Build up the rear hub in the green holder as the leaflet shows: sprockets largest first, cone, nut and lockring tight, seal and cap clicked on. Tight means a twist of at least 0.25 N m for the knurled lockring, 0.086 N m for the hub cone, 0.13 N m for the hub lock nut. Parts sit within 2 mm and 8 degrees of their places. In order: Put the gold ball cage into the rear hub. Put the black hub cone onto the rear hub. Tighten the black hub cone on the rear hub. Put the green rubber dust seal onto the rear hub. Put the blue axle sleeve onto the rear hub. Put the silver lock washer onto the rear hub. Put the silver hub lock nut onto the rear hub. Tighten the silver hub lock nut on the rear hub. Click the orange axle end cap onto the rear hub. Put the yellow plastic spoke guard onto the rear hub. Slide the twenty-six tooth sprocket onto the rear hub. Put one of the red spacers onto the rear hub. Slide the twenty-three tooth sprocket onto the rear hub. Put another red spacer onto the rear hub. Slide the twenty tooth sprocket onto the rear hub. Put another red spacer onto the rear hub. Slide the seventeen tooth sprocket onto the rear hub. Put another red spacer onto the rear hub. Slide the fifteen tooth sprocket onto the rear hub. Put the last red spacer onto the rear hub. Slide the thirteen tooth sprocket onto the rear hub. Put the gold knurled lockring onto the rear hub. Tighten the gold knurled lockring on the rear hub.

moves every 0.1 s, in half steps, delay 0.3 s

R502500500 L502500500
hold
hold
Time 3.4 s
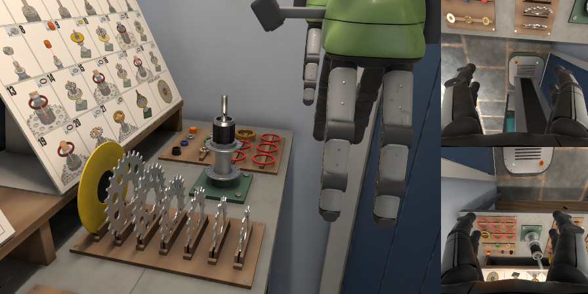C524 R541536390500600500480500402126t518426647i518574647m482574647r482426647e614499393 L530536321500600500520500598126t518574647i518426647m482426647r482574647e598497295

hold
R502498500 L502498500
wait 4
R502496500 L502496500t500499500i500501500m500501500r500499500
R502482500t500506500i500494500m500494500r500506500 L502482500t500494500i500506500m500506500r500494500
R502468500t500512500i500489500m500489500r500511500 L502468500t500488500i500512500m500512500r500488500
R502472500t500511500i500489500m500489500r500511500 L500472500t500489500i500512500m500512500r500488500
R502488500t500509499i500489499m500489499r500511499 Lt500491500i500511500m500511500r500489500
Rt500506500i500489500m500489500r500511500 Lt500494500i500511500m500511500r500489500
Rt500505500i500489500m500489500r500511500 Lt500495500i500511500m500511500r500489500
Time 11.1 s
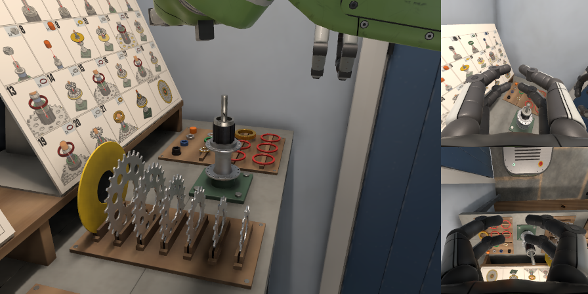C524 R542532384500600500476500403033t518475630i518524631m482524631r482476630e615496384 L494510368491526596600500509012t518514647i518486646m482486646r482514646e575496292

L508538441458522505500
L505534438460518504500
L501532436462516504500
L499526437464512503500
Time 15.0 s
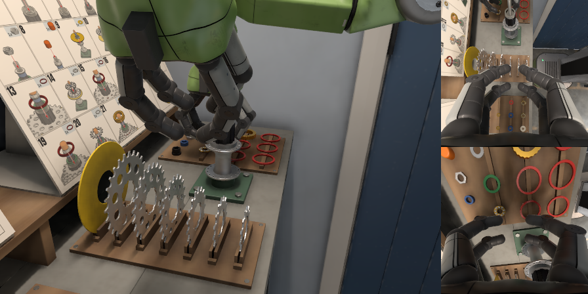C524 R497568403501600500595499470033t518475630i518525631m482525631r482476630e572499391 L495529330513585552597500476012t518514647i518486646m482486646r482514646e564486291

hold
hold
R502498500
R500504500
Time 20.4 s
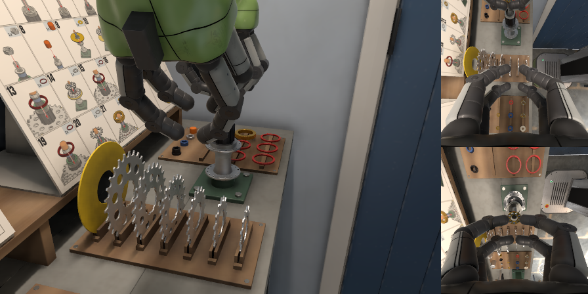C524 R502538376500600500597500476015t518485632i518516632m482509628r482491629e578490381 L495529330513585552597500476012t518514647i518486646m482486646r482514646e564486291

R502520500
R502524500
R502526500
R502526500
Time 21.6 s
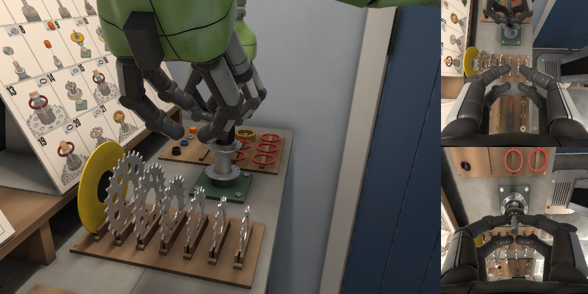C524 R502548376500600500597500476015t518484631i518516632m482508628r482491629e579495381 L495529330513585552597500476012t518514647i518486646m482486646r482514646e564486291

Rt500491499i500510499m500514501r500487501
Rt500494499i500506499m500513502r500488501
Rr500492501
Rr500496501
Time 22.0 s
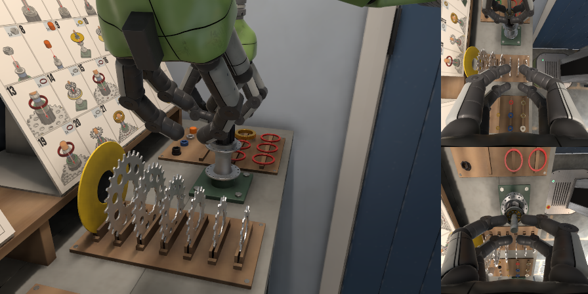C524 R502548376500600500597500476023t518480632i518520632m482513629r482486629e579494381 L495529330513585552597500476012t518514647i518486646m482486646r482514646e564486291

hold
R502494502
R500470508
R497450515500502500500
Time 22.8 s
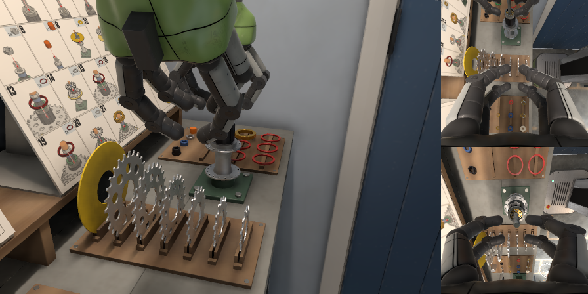C524 R501540378500600500596500473033t518475631i518524631m482524630r482476631e578491382 L495529330513585552597500476012t518514647i518486646m482486646r482514646e564486291

R475486566500564500500t500499500i500499500m500499500r500501500
R470498572500572500500t500501499i500497499m500497499r500503499
R465524567500582500500t500499501i500501501m500501501r500499501
R463552559500592500500t500501500i500497500m500498500r500502500
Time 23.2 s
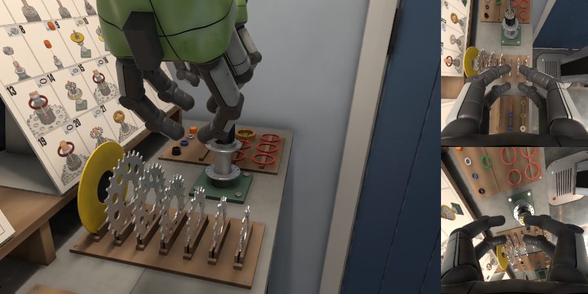C524 R497536389500600500580500441024t518480630i518520630m482520629r482480629e573489386 L495529330513585552597500476012t518514647i518486646m482486646r482514646e564486291

R463576549500598500500t500500501i500501501m500501501r500499501
R466588542500596502500m500501501
R474598534500580502500
R483600524501562504500
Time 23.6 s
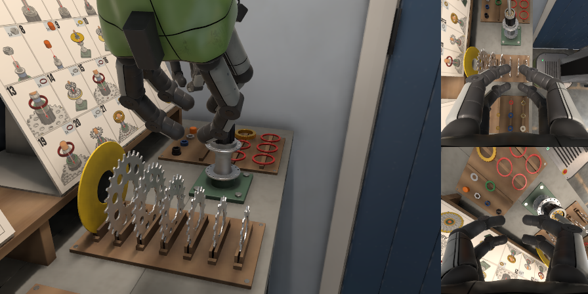C524 R489548402501600499522499402024t518479630i518519630m482520630r482480630e565493391 L495529330512585552597500476012t518514647i518486646m482486646r482514646e564486291

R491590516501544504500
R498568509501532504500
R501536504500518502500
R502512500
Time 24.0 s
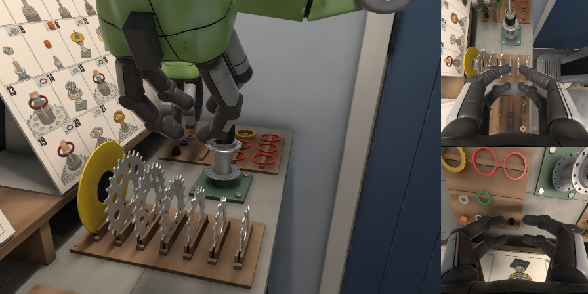C524 R485565407501600499483499401025t518479631i518520631m482521631r482480630e561498394 L495529330512585552597500476012t518514647i518486646m482486646r482514646e564486291

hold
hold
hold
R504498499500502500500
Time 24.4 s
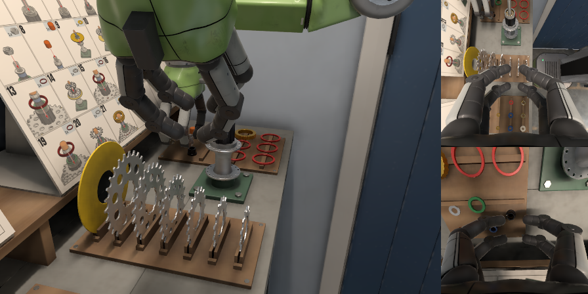C524 R485570408501600499475500403025t518479631i518520631m482521631r482480630e560499394 L495529330513585552597500476012t518514647i518486646m482486646r482514646e564486291

R518494496499516496500
R532490495498532490500
R540496494498536488500
R538504494496530491500
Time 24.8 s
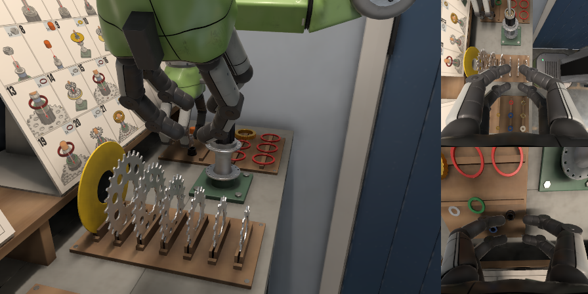C524 R486570407501600499471500404025t518479631i518520631m482521631r482480630e561499394 L495529330513585552597500476012t518514647i518486646m482486646r482514646e564486291

R525506495497518495500
hold
hold
hold
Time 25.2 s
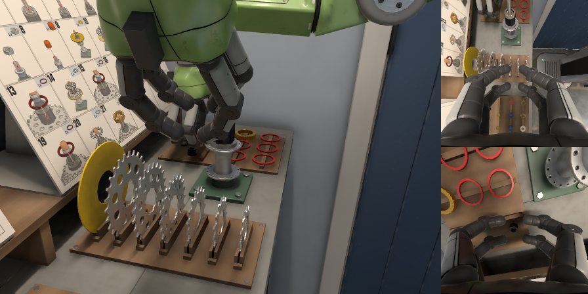C524 R493570406507600496452500412025t518479631i518520631m482521631r482480630e564501394 L495529330513585552597500476012t518514647i518486646m482486646r482514646e564486291

hold
R504506499
R504516499500502500500
R504524499
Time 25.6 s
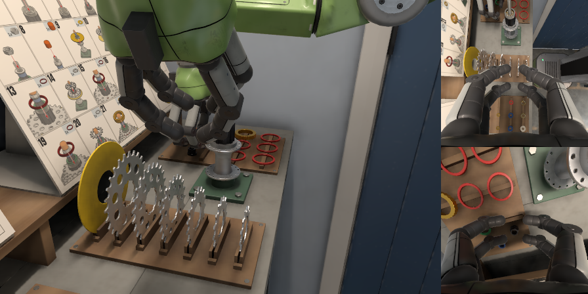C524 R492570406507600496452500412025t518479631i518520631m482521631r482480630e564501394 L495529330513585552597500476012t518514647i518486646m482486646r482514646e564486291

R502524502t500503500i500497500m500497500r500503500
R504518499t500505500i500492500m500492500r500508500
R502508500500500500500t500505500i500495500m500495500r500505500
R502502500t500504500i500495500m500495500r500505500
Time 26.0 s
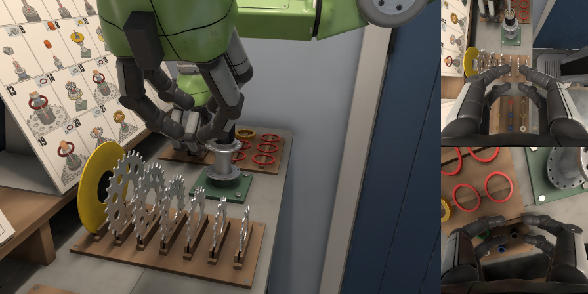C524 R493574406508600496451500413024t518480631i518520631m482520631r482480630e564502394 L495529330513585552597500476012t518514647i518486646m482486646r482514646e564486291

Rt500503500i500495500m500495500r500505500
hold
Rt500503500m500500499r500499500
Rt500499500m500498499r500502499
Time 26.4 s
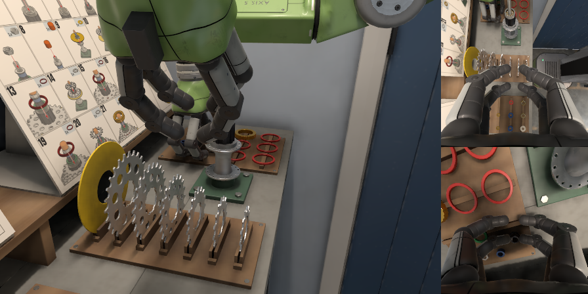C524 R493576406508600496451500413012t518485631i518513631m482514631r482486631e563502394 L495529330513585552597500476012t518514647i518486646m482486646r482514646e564486291

Rt500501498i500496497m500493496r500506496
Rt500504497i500492495m500489494r500511494
Rt500507495i500490493m500486492r500514492
Rt500505497i500492495m500487493r500513493
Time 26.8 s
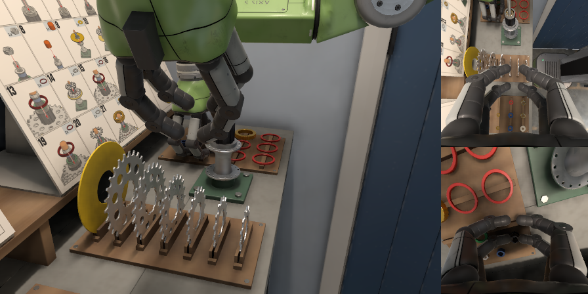C524 R493576406508600496451500413008t518486630i518510630m482514631r482486631e563502394 L495529330513585552597500476012t518514647i518486646m482486646r482514646e564486291

Ri500496498
Rt500498502i500502502m500493497r500507497
R502494500t500496503i500506504m500497499r500504499
R502486500500496500500t500496502i500505503
R505464503500472500500t500499501i500502501m500495498r500505498
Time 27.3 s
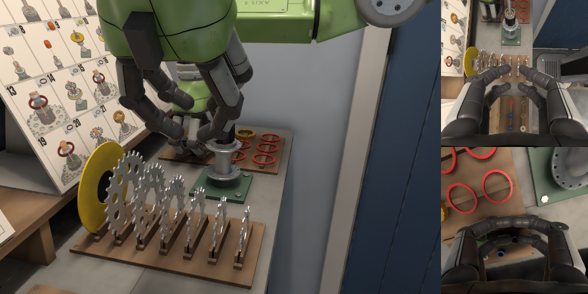C524 R493576406508600496451500413000t518491627i518504626m482513630r482487630e563502394 L495529330513585552597500476012t518514647i518486646m482486646r482514646e564486291

R507440505500446500500t500503498i500496497m500491495r500509495
R509420502500428500500t500505497i500493496m500488494r500512494
R512414498500422500500
R511432496500426500500t500502499i500497498r500511494
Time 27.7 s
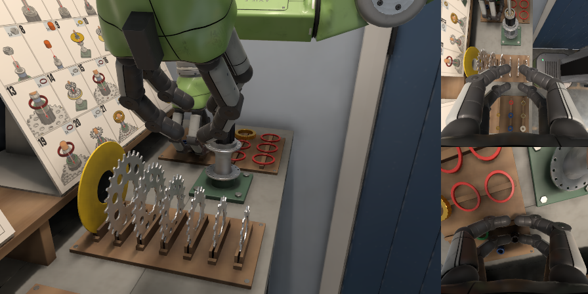C524 R493571406508600497462500407004t518488630i518508629m482514631r482487631e564501394 L495529330513585552597500476012t518514647i518486646m482486646r482514646e564486291

R508454498500428498500t500499501i500501501m500492496r500508496
R504466501502420498500t500496502i500505503m500496498r500503498
R502462500502406498500i500505503
R505452493500396500500t500498501i500503502m500495498r500505498
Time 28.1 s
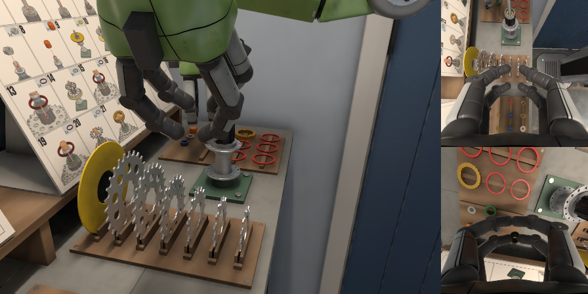C524 R495556406508600501513500401000t518491628i518504626m482513630r482487630e566497393 L496529330513585552597500476012t518514647i518486646m482486646r482514646e564486291

R505442485500394500500t500502499i500498498m500492496r500509496
R506436480500394500500t500505497i500493495m500488493r500513493
R503436477502392500500t500505497
R501446475502390498500i500495498
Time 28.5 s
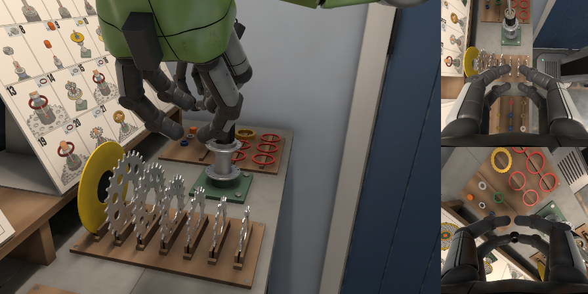C524 R495548406505600506572500430005t518487629i518508629m482513631r482486631e568493391 L495529330513585552597500476012t518514647i518486646m482486646r482514646e564486291

R499458474502386498500t500500501i500500501m500490495r500509495
R501472467500384498500t500496503i500505504m500496499r500503499
R506482458500382500500t500496502
R510492449500382500500t500498501i500503502m500495498r500505498
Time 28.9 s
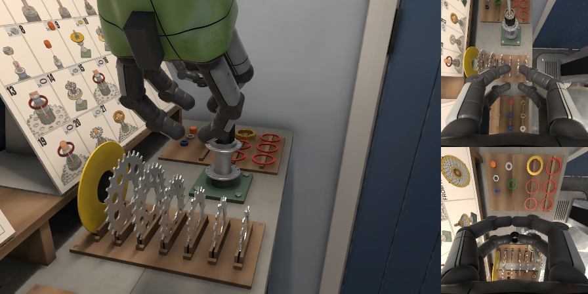C524 R495536401500600509600500500000t518491627i518504626m482513630r482487630e571487388 L496529330513585552597500476012t518514647i518486646m482486646r482514646e564486291

R512502442500384500500t500502499i500498498m500491496r500509496
R516508441500384500500t500504497i500495496m500490494r500510494
R517510445500386500500m500489494r500510494
R517510454500400500500t500502499m500490495r500510495
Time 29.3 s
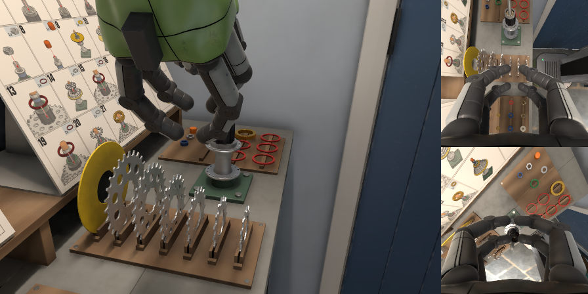C524 R495533392493600506567500574004t518487630i518508629m482513631r482486631e576485385 L495529330513585552597500476012t518514647i518486646m482486646r482514646e564486291

R513508463498422500500i500499500m500490495
R510504480498456498500t500499501i500501501m500492496r500508496
Rt500496502i500505503m500497499r500503499
R502500500500498500500t500497501i500503502m500495498r500505498
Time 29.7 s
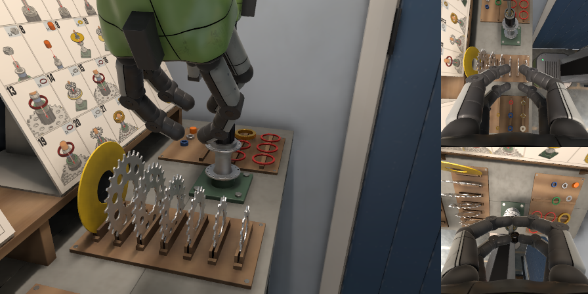C524 R498536381491600501499499600000t518490628i518504626m482513631r482487630e581485383 L495529330513585552597500476012t518514647i518486646m482486646r482514646e564486291

Rt500501500i500499500m500492496r500508496
Rt500504498i500495497m500489494r500511494
Ri500494497m500488494r500512494
Ri500497498m500489494r500511494
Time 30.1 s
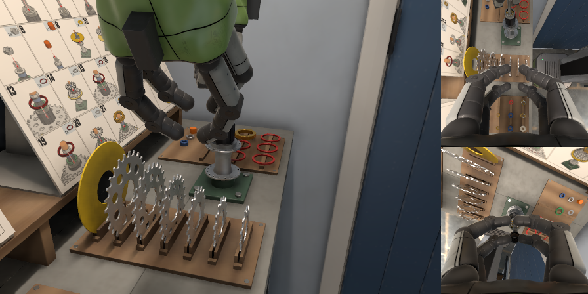C524 R499536379491600499486500599004t518487629i518507628m482513631r482487631e581485383 L495529330513585552597500476012t518514647i518486646m482486646r482514646e564486291

R502500502t500501500i500499500m500490495r500510495
R502504502t500497501i500505502m500496498r500504498
R502506502t500496502i500505503
R502506502t500497501i500503502m500495498r500505498
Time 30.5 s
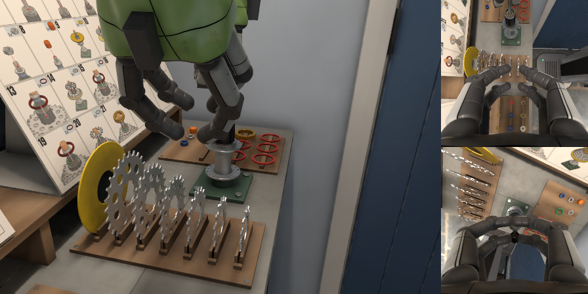C524 R499536379491600499487500599000t518490628i518504627m482513631r482487630e581485383 L495529330513585552597500476012t518514647i518486646m482486646r482514646e564486291

R502506502t500501499i500498499m500492496r500508496
R502508500t500505498i500494496m500489494r500511494
R504514499t500505498i500494496m500488494r500512494
R504518499m500488494
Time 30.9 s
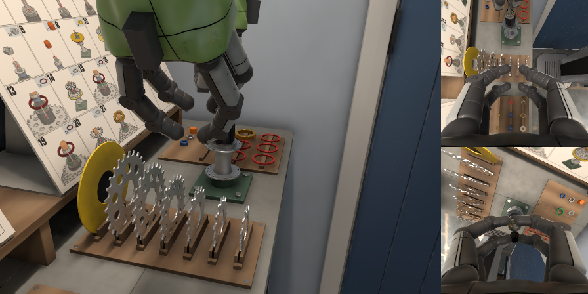C524 R499538380491600499487500599004t518487629i518507629m482513631r482487631e581486383 L495529330513585552597500476012t518514647i518486646m482486646r482514646e564486291

R504522501t500499500i500500501m500491496r500509496
R504524501t500496502i500505503m500496499r500503499
R504526501
R504524501t500498501i500503501m500495498r500505498
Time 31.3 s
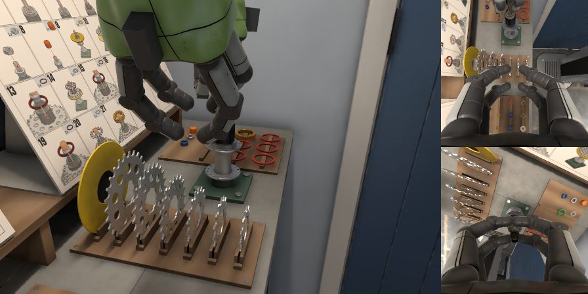C524 R498541379491600499486500599000t518491628i518504627m482513630r482487630e581487383 L495529330513585552597500476012t518514647i518486646m482486646r482514646e564486291

R504518501t500502499i500498498m500492495r500508496
R504512501t500504498i500495497m500489494r500511494
Rt500504498i500494497m500489494
Ri500496498r500511494
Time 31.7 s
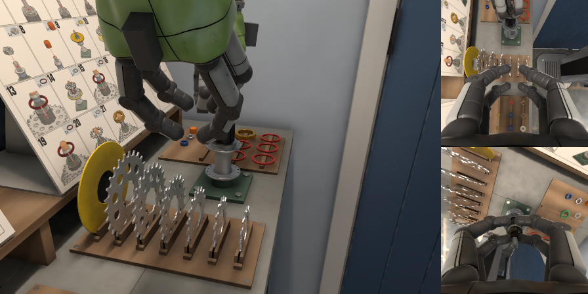C524 R498546379491600499487500599004t518488629i518507628m482513631r482487631e581489383 L495529330513585552597500476012t518514647i518486646m482486646r482514646e564486291

Ri500498499r500511495
Rt500497501i500504502m500495498r500505498
R504502501500508500500t500496502i500505503m500497499r500504499
R506500507500546500500
R507500513498588500500t500501500i500500499m500493497r500507497
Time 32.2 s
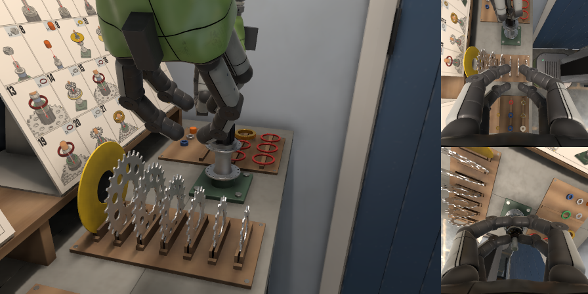C524 R498546379491600499487500599000t518489628i518505627m482513630r482487630e581489383 L495529330513585552597500476012t518514647i518486646m482486646r482514646e564486291

R508500519498614500500t500504498i500495497m500489495r500510495
R510500518500620500500t500505497i500493495m500487493r500512493
R515500515500620500500i500494498r500512494
R517500511500618500500i500497499m500489494
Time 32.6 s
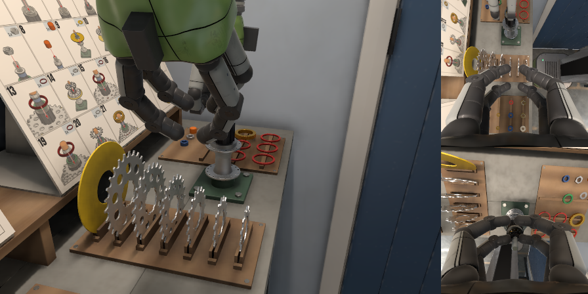C524 R499546382492600503537501593002t518489629i518506628m482513631r482487630e581491383 L495529330513585552597500476012t518514647i518486646m482486646r482514646e564486291

R518500508500618500500t500497501i500503502m500495497r500506497
R520500506500620500500t500496502i500506503m500497499r500504499
R521500502500618500500
R520500498500618498500t500500501i500501500m500493497r500507497
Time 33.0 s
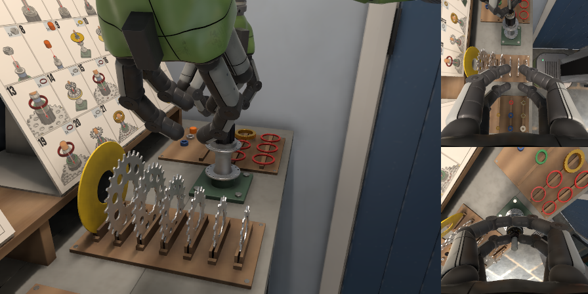C524 R502546385497600508594501534000t518490628i518504627m482513630r482487630e580494383 L495529330513585552597500476012t518514647i518486646m482486646r482514646e564486291

R519500494500618498500t500504498i500495497m500489494r500511494
R518500490500620498500t500505497i500492495m500487493r500513493
R516500487500618500500
R511500485500618500500i500497499m500488494r500512494
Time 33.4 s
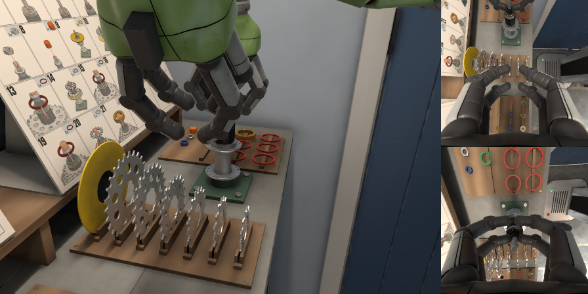C524 R506547384504600507583500444000t518490628i518506627m482513630r482487630e579496383 L495529330513585552597500476012t518514647i518486646m482486646r482514646e564486291

R509500484500618498500t500498501i500503502m500494497r500506497
R505500483500618498500t500496503i500506504m500497499r500504499
R501500484500618500500t500496502i500505503e492512500
R499500484500618500500t500499500i500501500m500493497r500507497e496506501
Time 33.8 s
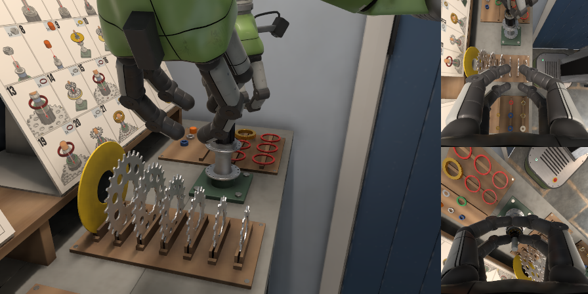C524 R508547381508600502524500403000t518490628i518504626m482513630r482487630e578500383 L496529330513585552597500476012t518514647i518486646m482486646r482514646e564486291

R495500485498618500500t500504498i500495497m500489495r500511495e496508503
R491500486498618500500t500505497i500493495m500488493r500512493
R488500490498620500500i500493496m500487493r500512493
R486500493500620500500t500502499i500497499m500488494r500512494
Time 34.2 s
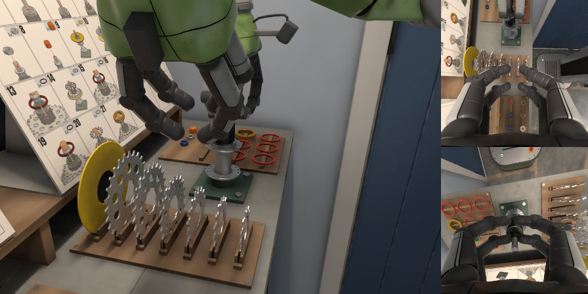C524 R507547377507600495444500417003t518488629i518507628m482513631r482487630e578502383 L495529330512585552597500476012t518514647i518486646m482486646r482514646e564486291

R485500497500618500500t500498501i500503502m500494497r500506497
R485498499498618500500t500496502i500506503m500496499r500503499
R484498503498618500500
R487500507498612500500t500499501i500502501m500495498r500505498
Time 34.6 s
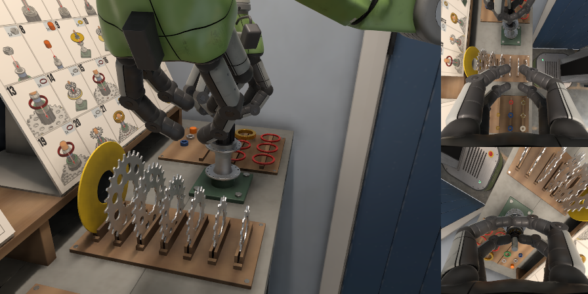C524 R504547375501600492401500486000t518490628i518504627m482513630r482487630e577507383 L495529330513585552597500476012t518514647i518486646m482486646r482514646e564487291

R491500506500578500500t500499501i500503501m500497498r500503499
R499500504500540500500t500496501i500507501m500502499r500498499
R502500502500514500500t500494501i500510502m500505500r500495500
Rm500505500r500494500
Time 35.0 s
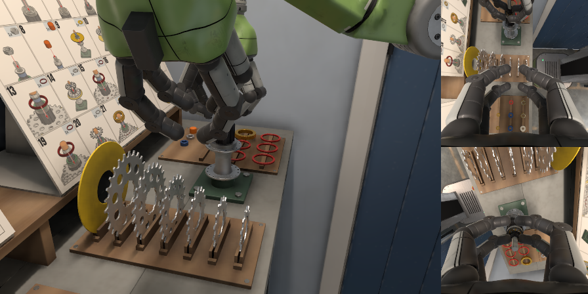C524 R500547376495600493417500556005t518487629i518508629m482513631r482486630e576511383 L495529330513585552597500476012t518514647i518486646m482486646r482514646e564487291

Ri500505501m500505501
Rm500502500r500498500
R502498502500492502500
R509498502502452502500i500501500
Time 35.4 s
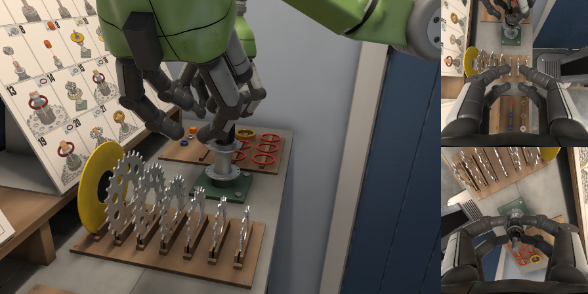C524 R501547376495600493421500561020t518481630i518518630m482519631r482481630e576511383 L495529330513585552597500476012t518514647i518486646m482486646r482514646e564487291

R515498503502410500500
R518498507504386499500
R516498509504382499500
R511500512504380501500
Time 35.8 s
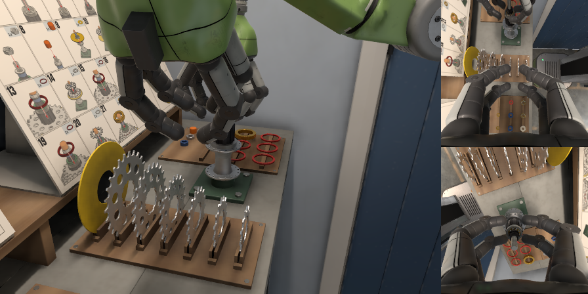C524 R502547377497600493406500533022t518481630i518519631m482519631r482481630e576510383 L495529330513585552597500476012t518514647i518486646m482486646r482514646e564487291

R506500511504380501500
R500500512502380502500
R498498509502380502500
R495498507502380502500
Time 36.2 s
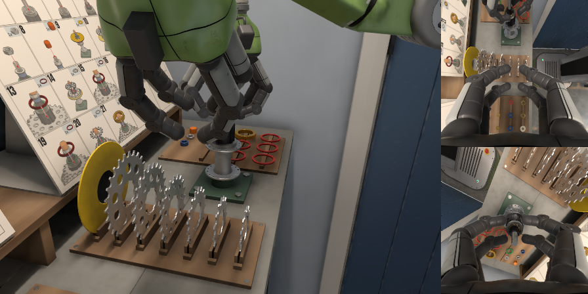C524 R504547379502600495412499452022t518481630i518519631m482519630r482481630e577506383 L495529330513585552597500476012t518514647i518486646m482486646r482514646e564487291

R492498502503382504500
R491498498503380504500
R492500493501380504500
R496498489500380502500
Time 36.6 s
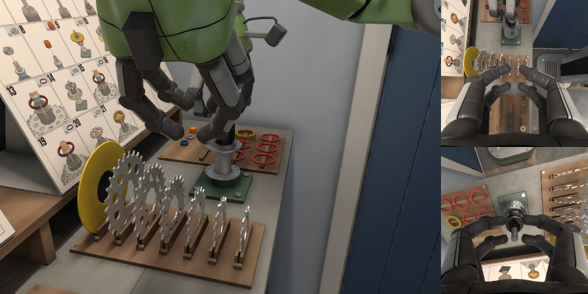C524 R503547380503600499477500403022t518481630i518519631m482519630r482481630e576502383 L495529330513585552597500476012t518514647i518486646m482486646r482514646e564487291

R500498488498382502500
R503498485498382502500
R507498484498382502500
R514498487498380502500
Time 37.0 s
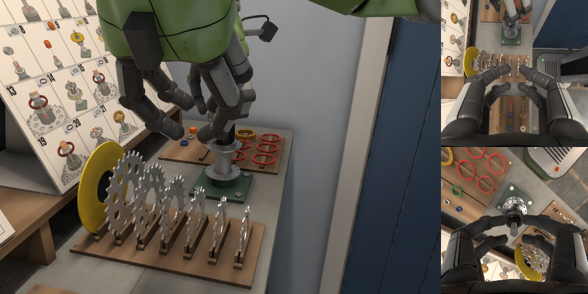C524 R501547378501600501558500419022t518481630i518519631m482519630r482481630e576499382 L495529330513585552597500476012t518514647i518486646m482486646r482514646e564487291

R517498492498380502500
R520500500500382500500
R519500504500382500500
R520500508500380500500
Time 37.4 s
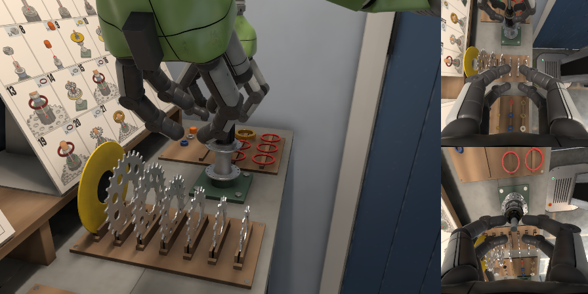C524 R503547376500600500599500489022t518481630i518519631m482519630r482481630e579497381 L495529330513585552597500476012t518514647i518486646m482486646r482514646e564487291

R517498511500380500500
R515498513502380500500
R512500516502380500500t500503500i500497500m500497500r500503500
R510500516500380500500t500505500i500495500m500495500r500505500
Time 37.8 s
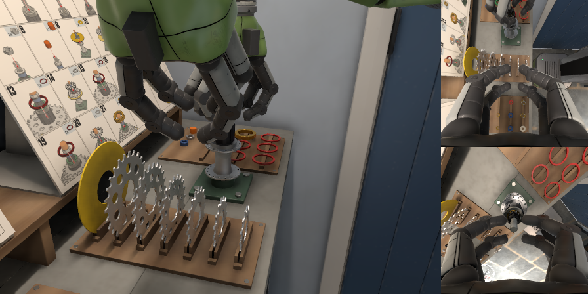C524 R506547377500600500574500567022t518481630i518519631m482519630r482481630e583494382 L495529330513585552597500476012t518514647i518486646m482486646r482514646e564487291

R506498517500390500500e505474505 Le498502500
R502498512500428500500t500503500i500495500m500495500r500505500e503484504
Rt500498500i500498500m500498500r500502500e500492502 Le496492501
R502500502500496500500t500501498i500495497m500495497r500504497
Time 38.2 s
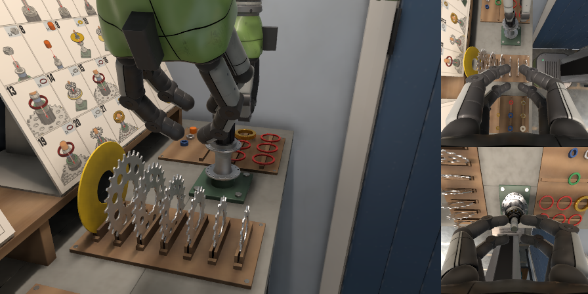C524 R508547380500600500501500600014t518485631i518515631m482515631r482484630e585490383 L495529330513585552597500476012t518514647i518486646m482486646r482514646e564487291

Rt500505496i500490494m500491494r500509494
R504500499500508500500t500509495i500486492m500488493r500512493
R502498491500546500500t500508496i500488493m500491495r500509495
R501498485500588500500t500510496i500486493m500493498r500507498
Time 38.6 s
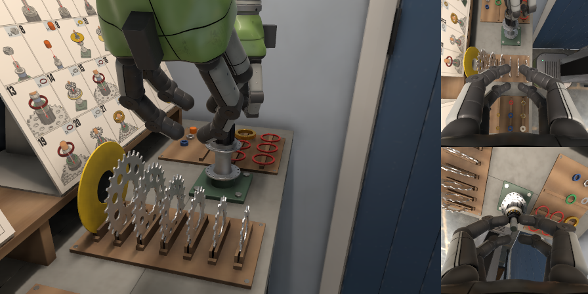C524 R508547381500600500488500599012t518485630i518513630m482510628r482489628e585489383 L495529330513585552597500476012t518514647i518486646m482486646r482514646e564486291

R498498482500614502500m500493497
R494498483500618502500m500493497
R491500486498618500500t500508496i500487493m500494497r500506497
R487500488498618500500t500506496i500489494m500496498r500504498
